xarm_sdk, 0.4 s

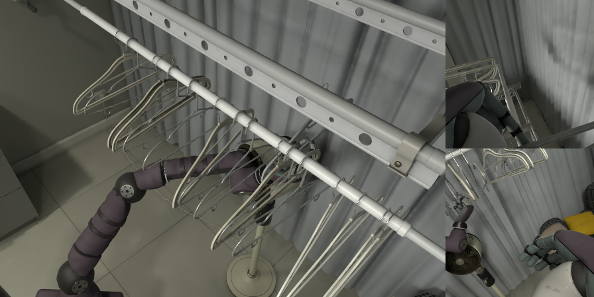R 342 -70 1151, -3 87 -50, 100 1 -5, 114, tips 15 -24 137, 21 109 141, 4 109 141, -13 110 136, -28 111 118. L 758 374 1276, 36 28 89, -70 71 6, 0, tips 14 -35 139, 15 -50 140, 7 -38 66, -9 -36 57, -23 -36 52. Camera 521 -338 1962, 1 70 -71, 100 2 3
right.set_servo_cartesian([342.1, -69.7, 1151.5, -174.6, -60.1, 86.1])
right.set_gripper_position(850)
right.move_thumb(15.1, -24.4, 137.4)
right.move_index(21.1, 109.2, 140.6)
right.move_middle(3.9, 109.5, 140.5)
right.move_ring(-12.5, 110.0, 135.9)
right.move_little(-28.1, 111.1, 118.2)
left.set_servo_cartesian([758.3, 374.0, 1276.0, 3.9, 26.9, 46.1])
left.set_gripper_position(0)
left.move_thumb(14.5, -35.3, 139.1)
left.move_index(14.7, -49.6, 140.4)
left.move_middle(7.3, -37.7, 65.7)
left.move_ring(-9.0, -36.4, 57.2)
left.move_little(-23.0, -35.8, 51.8)

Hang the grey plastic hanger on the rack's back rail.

right.set_servo_cartesian([341.9, -69.8, 1151.5, -174.7, -60.1, 86.1])
left.set_servo_cartesian([760.7, 376.2, 1258.7, 3.9, 26.9, 46.2])
left.move_thumb(15.8, -52.3, 133.1)
left.move_index(18.0, -32.4, 132.7)
left.move_middle(7.2, -37.9, 65.8)
left.move_ring(-9.0, -36.5, 57.1)
